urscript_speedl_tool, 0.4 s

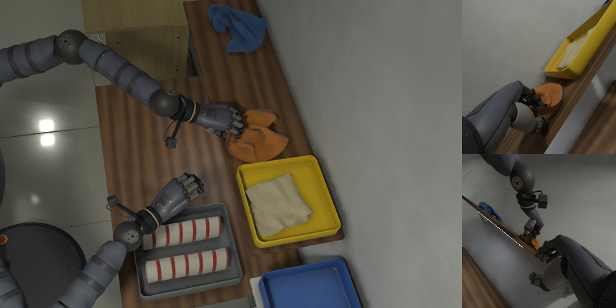R 31 1197 650, 55 62 56, 43 -79 44, 32, tips 15 23 124, 21 70 125, 4 70 125, -13 71 122, -27 73 109. L 142 1153 803, 50 85 17, -86 47 19, 19, tips 15 -30 124, 21 -63 126, 4 -64 125, -12 -64 122, -27 -66 109. Base. Camera 2424, 10 84 54, 99 -12 0

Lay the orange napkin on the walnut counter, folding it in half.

speedl(in_tool([0.000, 0.000, 0.000, 0.00, 0.00, 0.00]), a=5) # right
rq_move(168) # right
set_thumb([0.000, 0.000, 0.000]) # right
set_index([0.000, 0.000, 0.000]) # right
set_middle([0.000, 0.000, 0.000]) # right
set_ring([0.000, 0.000, 0.000]) # right
set_little([0.000, 0.000, 0.000]) # right
speedl(in_tool([0.003, 0.006, 0.000, 0.00, 0.00, 0.00]), a=5) # left
rq_move(255) # left
set_thumb([0.004, -0.036, -0.011]) # left
set_index([0.000, 0.023, -0.007]) # left
set_middle([0.000, 0.009, -0.002]) # left
set_ring([0.000, 0.014, 0.000]) # left
set_little([0.000, 0.014, 0.000]) # left
set_base([0.000, 0.000, 0.000])
